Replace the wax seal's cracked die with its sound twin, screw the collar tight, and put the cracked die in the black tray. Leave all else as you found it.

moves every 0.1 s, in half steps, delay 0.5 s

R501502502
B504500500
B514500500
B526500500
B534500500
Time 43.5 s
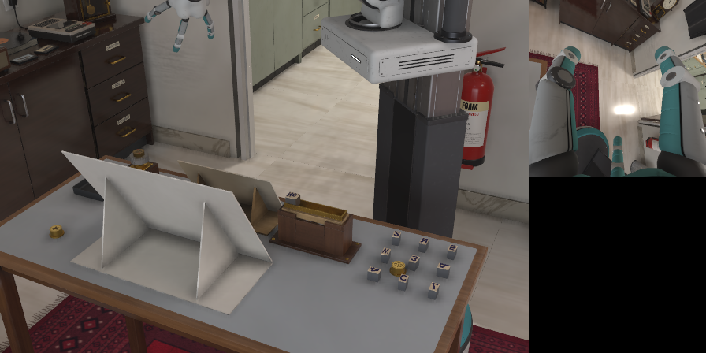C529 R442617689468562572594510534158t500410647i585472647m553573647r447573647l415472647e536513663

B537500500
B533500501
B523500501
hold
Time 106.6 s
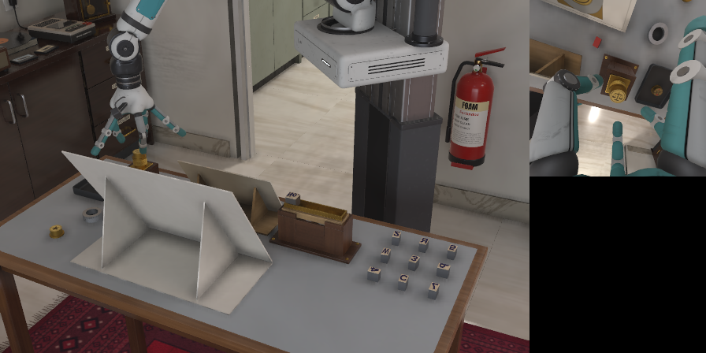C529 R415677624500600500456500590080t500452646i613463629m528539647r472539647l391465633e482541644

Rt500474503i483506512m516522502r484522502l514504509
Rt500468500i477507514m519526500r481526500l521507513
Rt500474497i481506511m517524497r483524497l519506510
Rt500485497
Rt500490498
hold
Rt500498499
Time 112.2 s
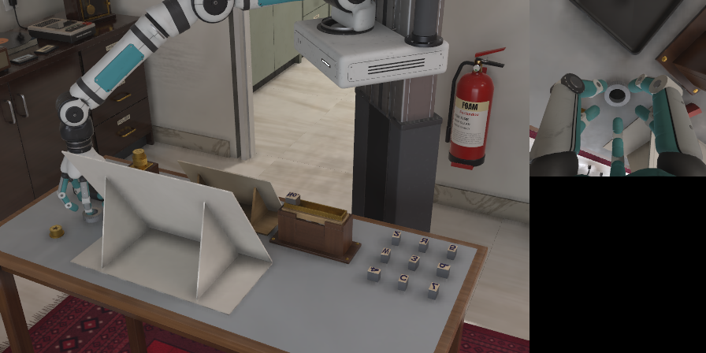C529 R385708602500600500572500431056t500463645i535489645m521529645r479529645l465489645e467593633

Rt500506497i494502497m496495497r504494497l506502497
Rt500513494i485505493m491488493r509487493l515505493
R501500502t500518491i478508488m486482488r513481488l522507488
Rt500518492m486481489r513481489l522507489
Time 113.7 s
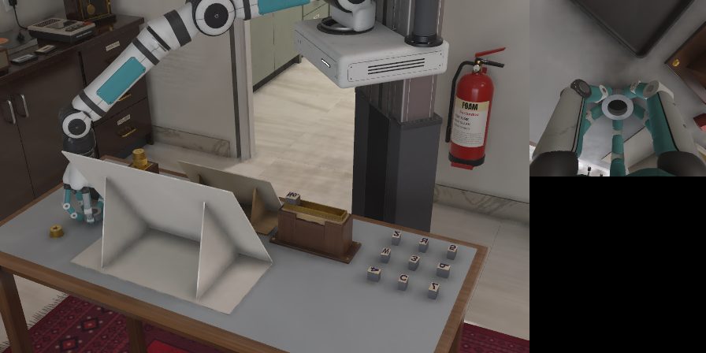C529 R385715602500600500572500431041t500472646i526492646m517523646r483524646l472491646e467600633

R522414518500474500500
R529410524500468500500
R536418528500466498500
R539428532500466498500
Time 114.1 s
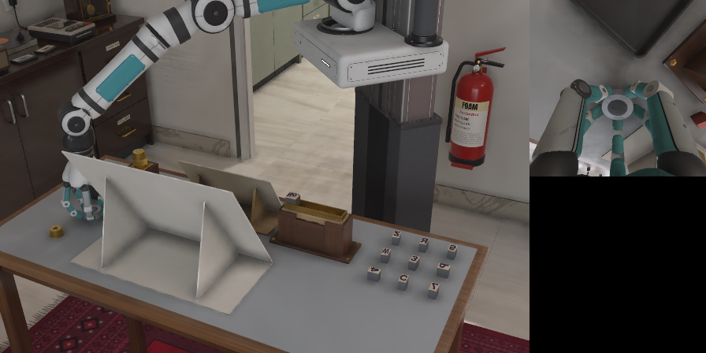C529 R385712602500600500573500432041t500472646i526492646m517523646r483524646l472491646e467598633

R543432533500464498500
R547438536500464498500
R550440539500466498500
R555446544500466500500
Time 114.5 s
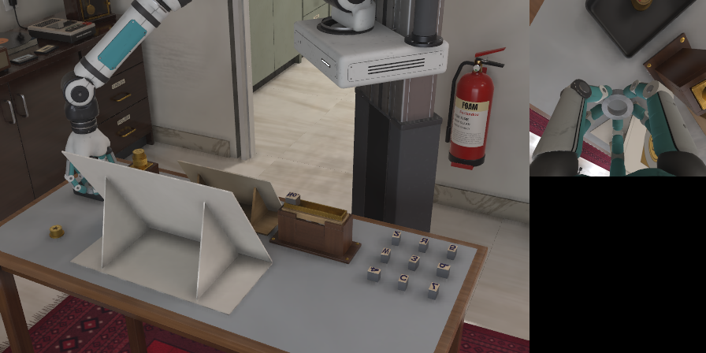C529 R390694606499600500585500448041t500472646i526492646m517523646r483524646l472491646e468576635

R559456545500466500500
R559482545500470498500
R552510542500476498500
R534532529500482498500i479505489r513480488l523506488
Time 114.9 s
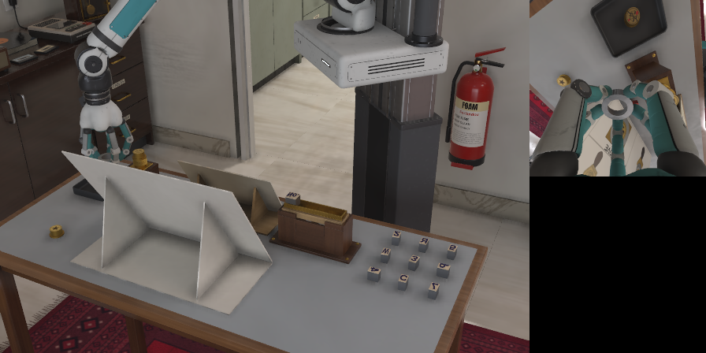C529 R400680612500600500596500472041t500472646i526492646m517523645r483524646l472491646e474556638

R516544512500488498500
R505542503500494500500
R501530502500498500500
R501520502
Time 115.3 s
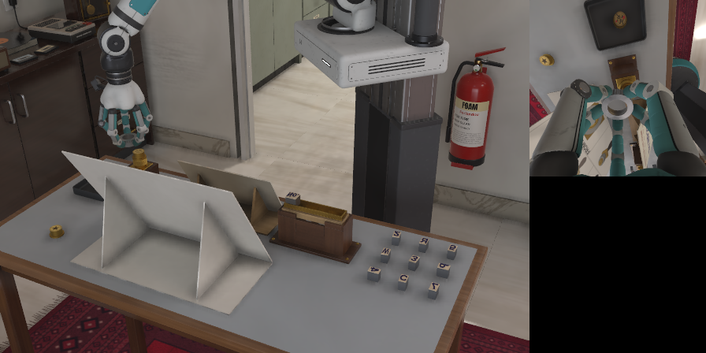C529 R412673622500600500600500495041t500472646i526492646m517523645r483524646l472491646e482542644

R501516502
R501514502t500518491m488482490l523507488
R501514502
hold
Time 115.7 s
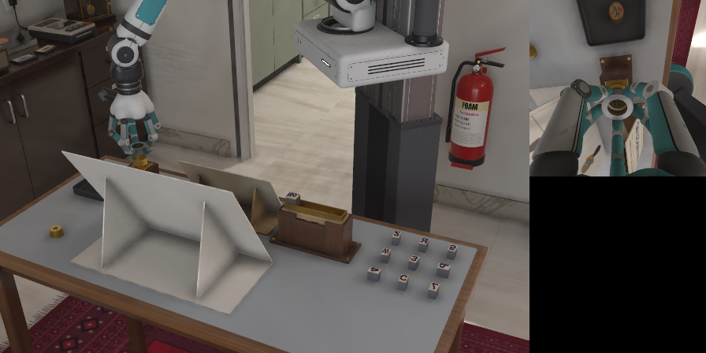C529 R415681624500600500600500503041t500472646i526491646m517523645r483523646l472491646e480543644

hold
hold
R501502502500544500500i478505488m486482489r514479487l525507487
R501502502500588500500t500519490i476506487m486481488r515478486l526507486
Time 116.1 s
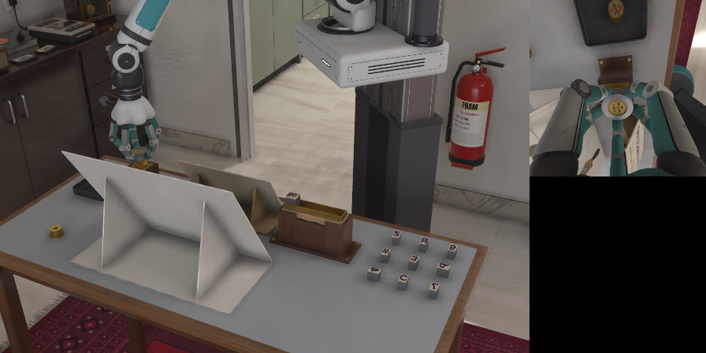C529 R415685624500600500600500503041t500472646i526491646m517523645r483523646l472491646e479546644

R501502502500606500500
R501502502500606500500t500520490m485480488
R501502502498606500500
R501502502498606500500m485480487r515476485l527507485
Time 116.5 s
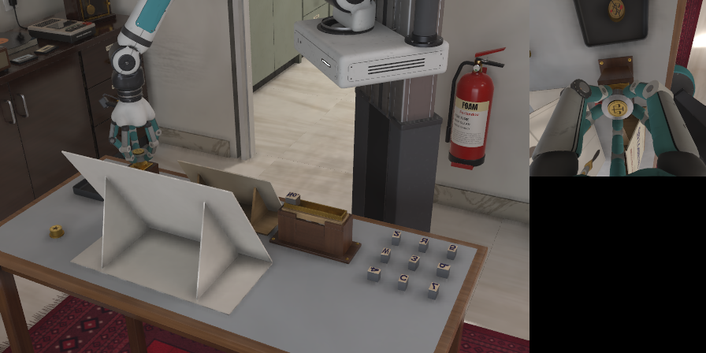C529 R415685624500600500600500500041t500472646i526491646m517523645r483524646l472491646e478546644

R501500502500608500500
R500502502500608500500
R500502502498606500500r514476485
R500500502498606500500
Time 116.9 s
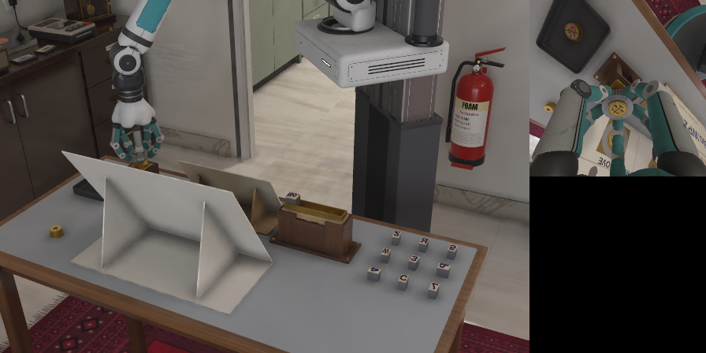C529 R415685624500600500571501430041t500473646i526491645m517523645r483524646l472491646e479546643

R500500502498608500500
R500502502500608502500
R500502502500608502500
R500500502500606502500
